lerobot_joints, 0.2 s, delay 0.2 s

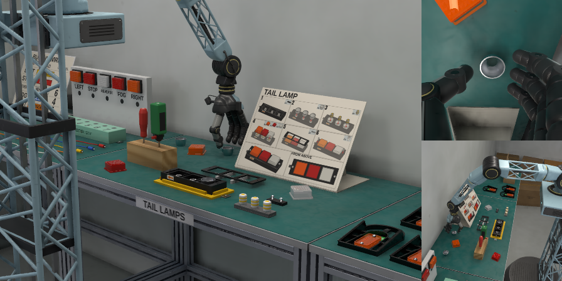R joints -18 81 -17 72 34 32 -14, 820 92 58, 2 0 -100, 100 -1 2, 57, tips 0 -41 176, 30 39 178, 0 39 178, -30 39 178. Torso joints 773. Camera -1049 -1587 669, 71 67 -24, 69 -73 0
{"j1.pos": -17.6, "j2.pos": 80.5, "j3.pos": -17.4, "j4.pos": 71.8, "j5.pos": 33.8, "j6.pos": 31.6, "j7.pos": -14.5, "grip.pos": 37, "thumb_x.pos": 0.0, "thumb_y.pos": -41.0, "thumb_z.pos": 176.0, "index_x.pos": 30.3, "index_y.pos": 39.1, "index_z.pos": 178.5, "middle_x.pos": 0.0, "middle_y.pos": 39.2, "middle_z.pos": 178.5, "ring_x.pos": -30.3, "ring_y.pos": 39.1, "ring_z.pos": 178.5, "t1.pos": 772.7}

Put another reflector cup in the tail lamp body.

{"j1.pos": -17.0, "j2.pos": 82.3, "j3.pos": -16.7, "j4.pos": 70.5, "j5.pos": 33.9, "j6.pos": 30.7, "j7.pos": -14.6, "grip.pos": 22, "thumb_x.pos": 0.0, "thumb_y.pos": -28.6, "thumb_z.pos": 176.0, "index_x.pos": 30.3, "index_y.pos": 26.0, "index_z.pos": 178.5, "middle_x.pos": 0.0, "middle_y.pos": 26.2, "middle_z.pos": 178.5, "ring_x.pos": -30.3, "ring_y.pos": 26.0, "ring_z.pos": 178.5, "t1.pos": 772.8}
